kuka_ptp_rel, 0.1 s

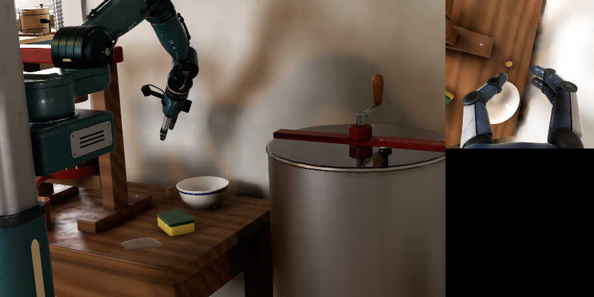R joints -2 1 59 86 62 34 -73, 635 127 203, 25 50 -83, 88 25 41, 34, tips 0 -25 122, 10 24 123, -10 24 123. Torso joints 710. Camera -934 -996 626, 83 50 -24, 51 -86 -5

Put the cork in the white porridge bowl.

PTP_REL {A1 -0.87, A2 0.54, A3 1.30, A4 0.64, A5 5.41, A6 -1.63, A7 0.56}
GRIP(34.2)
